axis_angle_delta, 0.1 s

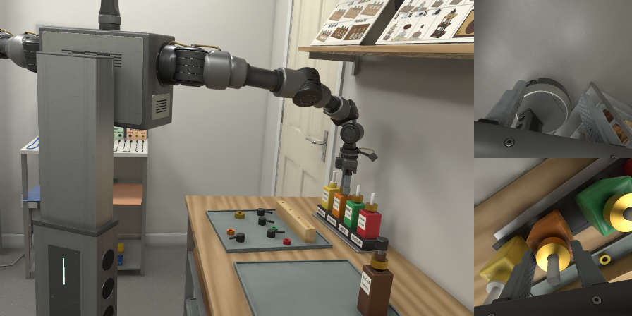R 464 -723 150, 0 0 -100, -98 -19 0, 46. L 427 484 234, 0 0 -100, 70 -72 0, 68. Base. Camera -1164 -762 598, 94 26 -22, 29 -96 7

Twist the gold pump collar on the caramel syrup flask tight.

right position: 0.0 0.0 0.0; rotation: 0.00 0.00 1.00 31.0
left position: 0.0 0.0 0.0; rotation: -0.75 0.06 0.66 0.1
base: 0.0 0.0 0.0
